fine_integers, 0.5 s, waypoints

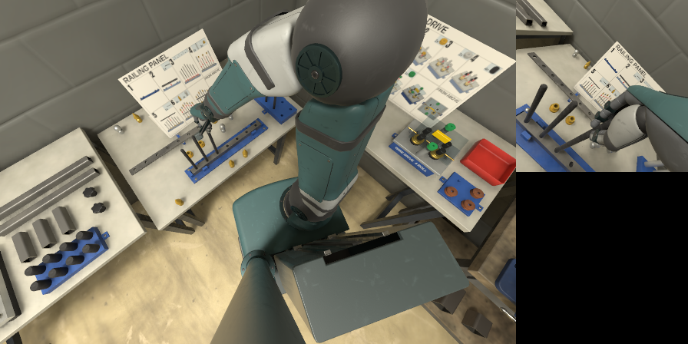R 426 226 234, 0 0 -100, 87 49 0, 3, tips 15 37 124, 24 54 125, 6 56 125. Base. Camera -6 157 814, 35 -10 -93, -28 -96 0
42573,22558,23366,-15796,-27153,7,263,1488,3748,12409,2387,5421,12543,622,5601,12516,0,0,0

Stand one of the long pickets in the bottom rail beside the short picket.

42572,22573,23355,-15773,-27143,16,746,1475,3373,12400,2401,5728,12508,629,5909,12506,-11,1,-3
